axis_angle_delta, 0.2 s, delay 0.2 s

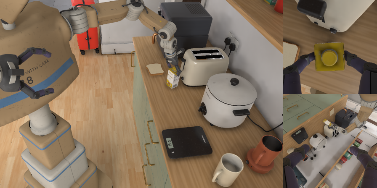R 279 -61 539, 1 86 -51, -45 46 77, 86, tips 0 -52 146, 0 51 147. L 340 699 112, 13 32 -94, 93 -38 0, 49, tips 0 32 145, 0 -33 146. Camera 786 -351 971, -39 61 -69, 81 58 5

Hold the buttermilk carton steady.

right position: 1.9 0.7 -4.3; rotation: 0.19 0.76 -0.62 9.8; gripper: 8.6; thumb: 0.0 0.0 0.0; index: 0.0 0.0 0.0
left position: 0.4 -1.4 2.4; rotation: -0.02 0.01 -1.00 3.0; gripper: 3.3; thumb: 0.0 -2.2 -0.7; index: 0.0 3.3 -1.1
